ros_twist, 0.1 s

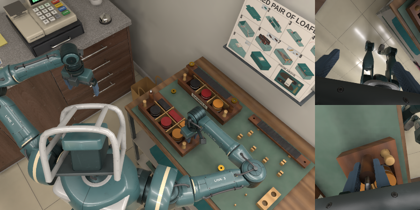R 389 -260 98, 0 1 -100, -76 65 0, 25. L 356 216 344, 0 0 -100, 0 -100 0, 110. Base. Camera -206 -276 1254, 53 16 -83, 28 -96 0

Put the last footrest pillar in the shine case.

right_twist: {linear: {x: 0.000, y: 0.000, z: 0.000}, angular: {x: 0.00, y: 0.00, z: 0.00}}
right_gripper: {position: 0.040}
left_twist: {linear: {x: 0.000, y: 0.000, z: 0.000}, angular: {x: 0.00, y: 0.00, z: 0.00}}
left_gripper: {position: 0.110}
cmd_vel: {linear: {x: 0.000, y: 0.000}, angular: {z: 0.00}}
